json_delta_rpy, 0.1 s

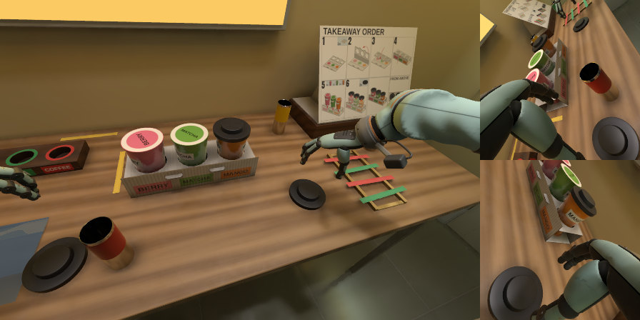R 455 -330 104, 0 0 -100, 77 64 -1, 72, tips 12 -3 104, 18 82 105, 3 81 105. L 426 244 174, 0 0 -100, -50 87 0, 81, tips 13 14 101, 18 -92 102, 4 -93 104. Base. Head -17 31. Camera 200 -27 431, 68 -25 -69, -29 -96 7

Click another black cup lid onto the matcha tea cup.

{"right": {"position": {"x": -0.1, "y": -0.3, "z": -10.3}}}
